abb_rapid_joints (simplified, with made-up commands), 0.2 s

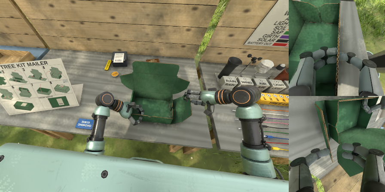R joints 3 27 125 58 -91 -57, 461 -183 155, 34 56 -76, 0 81 59, 28, tips 0 -25 129, 12 20 131, -12 20 131. L joints -6 -3 114 47 -102 13, 379 50 52, 1 -75 -66, -100 -1 -1, 0, tips 0 10 128, 12 -5 130, -12 -6 129. Torso joints 711. Base. Head 7 56. Camera 120 7 661, 55 7 -83, 12 -99 0
T_ROB_R: MoveAbsJ [3.3,27.1,125.1,58.3,-90.9,-57.1], v10, fine, tool0;
T_ROB_R: g_MoveTo 27.8;
T_ROB_R: Set_thumb [0.0,-25.2,129.4];
T_ROB_R: Set_index [11.5,19.7,130.9];
T_ROB_R: Set_middle [-11.5,19.7,130.9];
T_ROB_L: MoveAbsJ [-5.6,-2.8,113.5,47.1,-102.1,12.9], v10, fine, tool0;
T_ROB_L: g_MoveTo 0.0;
T_ROB_L: Set_thumb [0.0,9.6,128.1];
T_ROB_L: Set_index [11.5,-5.4,129.6];
T_ROB_L: Set_middle [-11.5,-5.5,128.7];
Set_torso [711.1];
Set_base [0.0,0.0,0.0];
Set_head [6.9,56.2];

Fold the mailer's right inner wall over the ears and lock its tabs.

T_ROB_R: MoveAbsJ [-2.0,43.8,120.9,73.6,-74.6,-59.0], v400, fine, tool0;
T_ROB_R: g_MoveTo 23.5;
T_ROB_R: Set_thumb [0.0,-22.4,128.5];
T_ROB_R: Set_index [11.5,18.9,131.0];
T_ROB_R: Set_middle [-11.5,18.9,131.0];
T_ROB_L: MoveAbsJ [-5.7,-2.8,112.3,46.7,-101.5,12.1], v30, fine, tool0;
T_ROB_L: Set_thumb [0.0,-3.5,120.0];
T_ROB_L: Set_index [11.5,6.3,123.6];
T_ROB_L: Set_middle [-11.5,3.3,123.9];
Set_head [6.8,56.2];
